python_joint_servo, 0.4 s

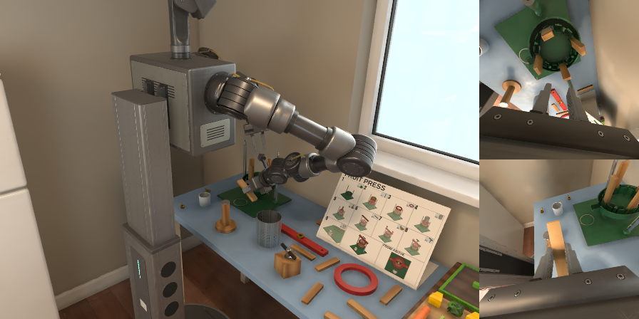R joints 58 50 -117 129 -8 -19 -136, 274 -97 974, 2 76 -65, 100 -4 -2, 23. L joints 92 21 -116 97 -47 3 37, 522 87 1033, 1 -31 -95, 78 -59 20, 31. Torso joints 920. Base. Camera -642 -1034 1667, 62 67 -40, 74 -68 1
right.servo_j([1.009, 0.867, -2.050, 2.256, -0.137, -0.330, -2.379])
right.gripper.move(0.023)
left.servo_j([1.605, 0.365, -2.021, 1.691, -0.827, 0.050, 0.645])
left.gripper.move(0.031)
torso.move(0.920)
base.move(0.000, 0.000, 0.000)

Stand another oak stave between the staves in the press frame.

right.servo_j([1.069, 0.774, -1.956, 2.080, -0.091, -0.054, -2.294])
right.gripper.move(0.000)
left.servo_j([1.627, 0.589, -2.010, 2.062, -0.596, -0.053, 0.097])
left.gripper.move(0.034)
